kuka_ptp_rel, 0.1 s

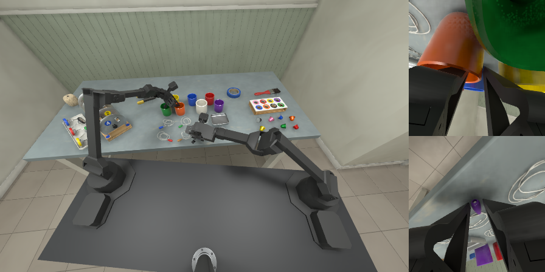R joints 68 59 42 -23 70 88, 362 70 16, 40 1 -92, 23 97 11, 21. L joints 15 36 84 45 34 -73, 610 244 61, 40 -51 -76, 81 58 3, 20. Camera -134 5 698, 60 4 -80, 7 -100 0

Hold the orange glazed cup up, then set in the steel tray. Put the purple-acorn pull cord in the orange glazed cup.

R: PTP_REL {A1 0.00, A2 0.08, A3 -0.05, A4 -0.07, A5 -0.06, A6 0.01}
R: GRIP(2.9)
L: PTP_REL {A1 0.02, A2 0.02, A3 -0.10, A4 -0.04, A5 -0.04, A6 0.05}
L: GRIP(0.0)
